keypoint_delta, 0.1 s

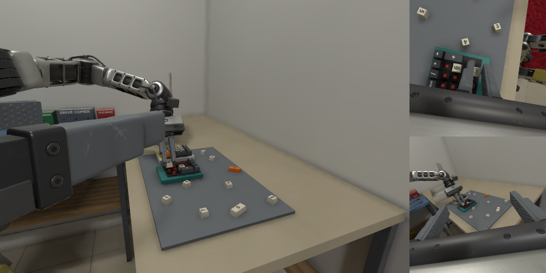R -91 34 151, 35 7 93, 94 0 -35, 110. L -97 231 557, 21 82 -54, -93 0 -37, 15. Camera 299, 0 28 96, 100 -2 0

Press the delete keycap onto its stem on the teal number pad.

L500503498506500504493500499
